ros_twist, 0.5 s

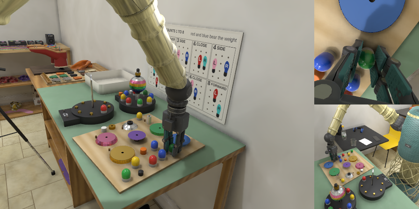R 734 -459 853, 0 0 -100, 17 -99 0, 25. Camera 214 -872 1305, 66 64 -39, 71 -70 5

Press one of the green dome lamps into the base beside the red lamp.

twist: {linear: {x: 0.001, y: 0.011, z: 0.056}, angular: {x: -0.01, y: -0.01, z: 0.00}}
gripper: {position: 0.000}
